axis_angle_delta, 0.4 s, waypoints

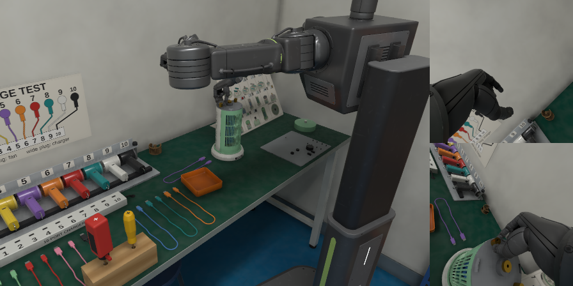R 538 149 1058, -1 0 -100, 74 67 -1, 4, tips 13 27 104, 13 49 106, 6 38 63, -9 34 57, -18 34 50. L 487 386 1229, 42 4 -91, -90 -8 -42, 23, tips 13 -15 104, 13 -64 105, 6 -37 62, -8 -33 55, -18 -33 50. Base. Camera -588 836 1582, 76 -45 -48, -50 -87 2

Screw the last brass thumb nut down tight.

right position: 0.0 0.0 0.0; rotation: 0.43 -0.88 -0.21 0.3; gripper: 1.0; thumb: -0.7 -0.3 0.0; index: 0.7 0.3 0.0; middle: 0.0 -0.1 -0.1; ring: 0.0 0.0 -0.1; little: 0.0 0.0 0.0
left position: 0.0 0.0 0.0; rotation: 0.23 0.40 -0.89 0.5; gripper: 2.3; thumb: 0.0 0.0 0.0; index: 0.0 0.0 0.0; middle: 0.0 0.0 0.0; ring: 0.0 0.0 0.0; little: 0.0 0.0 -0.1
base: 0.0 0.0 0.0
